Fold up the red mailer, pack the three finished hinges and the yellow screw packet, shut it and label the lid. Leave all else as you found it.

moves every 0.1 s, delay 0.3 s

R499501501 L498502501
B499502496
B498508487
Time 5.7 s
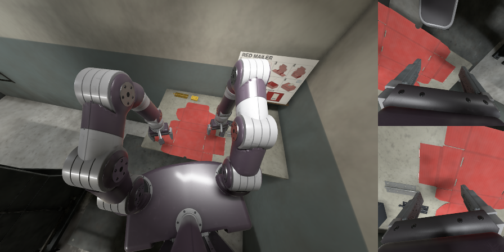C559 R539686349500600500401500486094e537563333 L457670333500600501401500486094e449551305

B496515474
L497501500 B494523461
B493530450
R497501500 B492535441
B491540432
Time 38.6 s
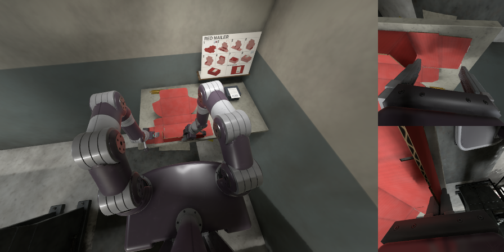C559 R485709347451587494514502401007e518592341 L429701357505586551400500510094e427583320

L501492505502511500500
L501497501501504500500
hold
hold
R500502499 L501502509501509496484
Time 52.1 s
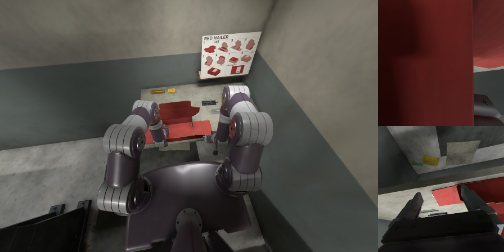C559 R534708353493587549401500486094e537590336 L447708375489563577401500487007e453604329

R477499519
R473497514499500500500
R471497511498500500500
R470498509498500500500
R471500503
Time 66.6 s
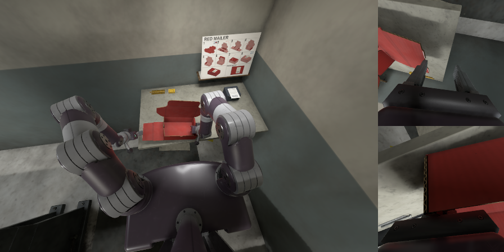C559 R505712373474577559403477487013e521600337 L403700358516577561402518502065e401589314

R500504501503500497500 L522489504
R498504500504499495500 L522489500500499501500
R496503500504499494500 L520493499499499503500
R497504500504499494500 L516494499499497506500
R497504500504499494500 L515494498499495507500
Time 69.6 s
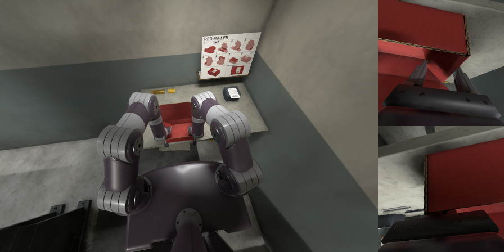C559 R504712373492580560401500486013e511599334 L451707367493579561401500488065e455594327

hold
hold
hold
L500500500501500501460
L499499500502500501460
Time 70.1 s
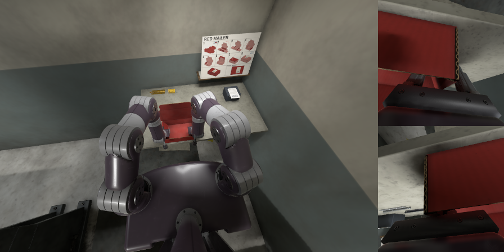C559 R504712373492580560401500486013e511599334 L449711366493580560401500488065e453597328

L499499500502500500460
L498499500501500500463
Re499505499 L497499499501500501500e499497503
L498499499
R501504500
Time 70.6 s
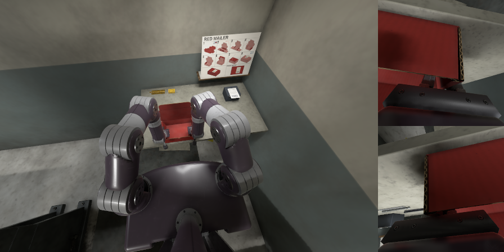C559 R504712373491579560401500486013e511599334 L450710366493578562401501488023e453597328

hold
L502500499501501500500
hold
hold
L501502500500501500507
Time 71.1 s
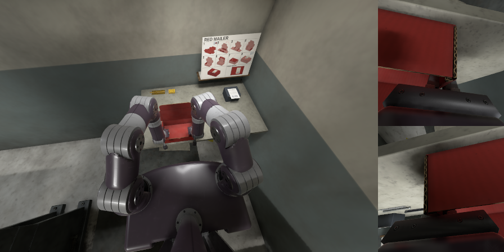C559 R504713373492579561401500486013e511600334 L449711366492577563401500487013e454598329

L501505499
L501506499
L501508499
L501509499500501500507
L500510498500501500500
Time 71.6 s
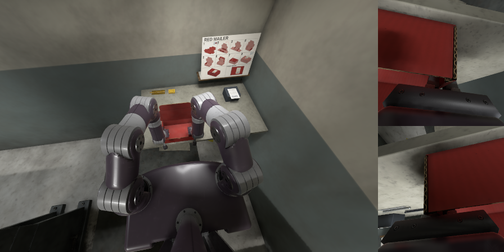C559 R504713373492580560401500486013e511600334 L449711367492577563401500487014e453599329

L500510498
L500512498
L500513499
L499514499
hold
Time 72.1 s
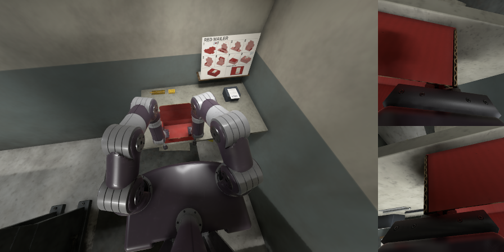C559 R504714373492580559401500487013e511600334 L448713367492578562401500487014e453600330

hold
hold
hold
R499500501505500501527 L499508499503501501490
R499498501 L499504499
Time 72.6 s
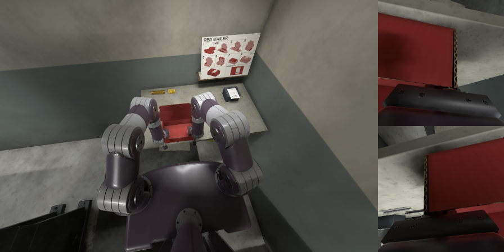C559 R504714373492581559401500487013e510600335 L448713367492579561401500487014e452600330

R500494499 L499503499
R500488497
R500481493 L499503499
R502475490
R506471491500499499500
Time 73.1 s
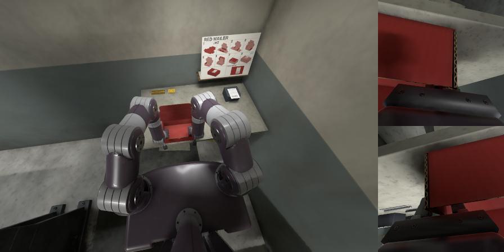C559 R504710372492579561401500487040e510597333 L448713366492579561401500487013e452599329

R511470494500498499500
R521472502502493500500
R529475509505488501500
R533479513507485502500
R533481516507485502500
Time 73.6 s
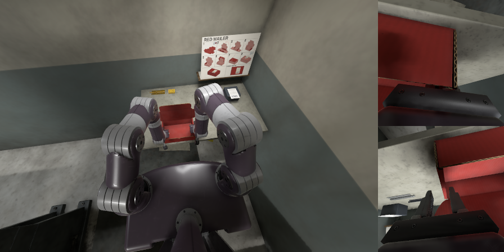C559 R510695369488577562402500482040e518582330 L448713366492579561401500487013e453600329

R526483521506483502500
R518486525505481502500
R511490528504481502500
R506492530504480502500
R503493529504479502500
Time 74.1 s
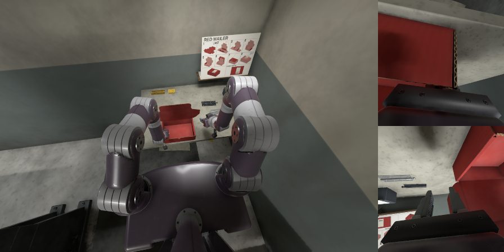C559 R524684381463569562414500449040e543578332 L448713366492579561401500488013e452600329

R502494526503481502500
R501497515502488501500
R500499504
L499503499503500500500
hold
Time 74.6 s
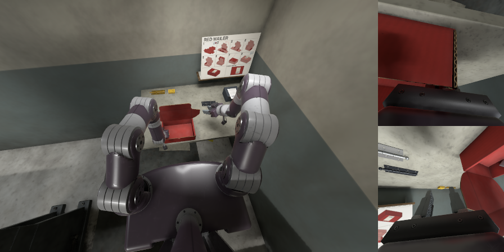C559 R526681393443564551433500426040e553581337 L448713366492579561401500488013e452600328

hold
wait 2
R498501499
R498501498
hold
hold
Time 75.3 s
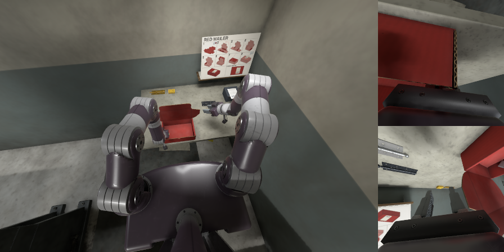C559 R526681394443564552433500426040e553581337 L448713366492578562401500487013e452600329

hold
R485499503500497501460
R471497505500495501500
R469497503501495501500
R474497499501495501500
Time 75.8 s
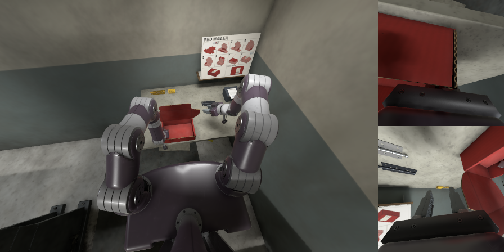C559 R523681394442564551434500425023e552581338 L448713366492578562401500487013e452600329

R483499492501496500500
R491500485
R497502478
R500503474
R500505474500503501500
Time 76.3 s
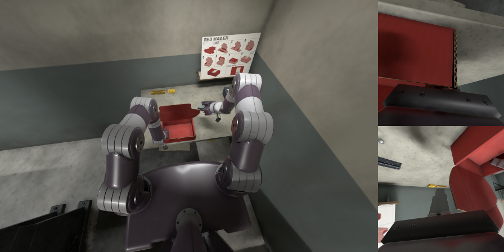C559 R512679391438563547440501420000e546580338 L448713366492578562401500487013e452600329

R498506475499507501500
R494507476499511500500
R491508479500514500500
R488507483500516500500
R487506488500518500500
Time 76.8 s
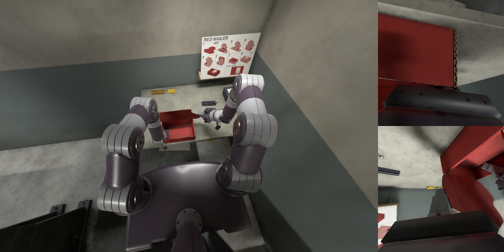C559 R511682378445563555430500429000e544579334 L448713366493578562401500488013e452600329

R486504491500519500500
R486503494500518500500
R485502496500518500500
R484502497500519500500
R481501498500519500500
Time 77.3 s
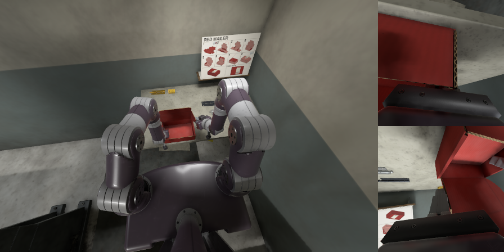C559 R506684373463563568412500452000e528580330 L448713366492579561401500487013e452600329

R477501499500517500500
R475500503500513500500
R475500507500509500500
R478499514
R483499518
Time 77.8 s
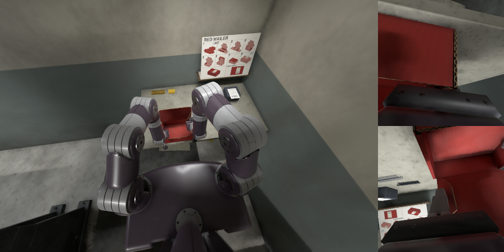C559 R497684373487563577402501483000e508580323 L448713366492579561401500486013e453600329

R489500521
R494500520
R498500513500500501500
hold
R500500500
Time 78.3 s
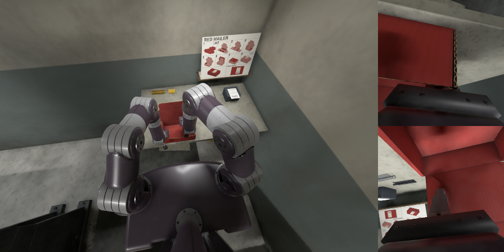C559 R490683383490563577401501486000e504581324 L448713366492579561401500486013e453600329

R500500498
R502501490
R504501480
R506501476
R508500475499500500500
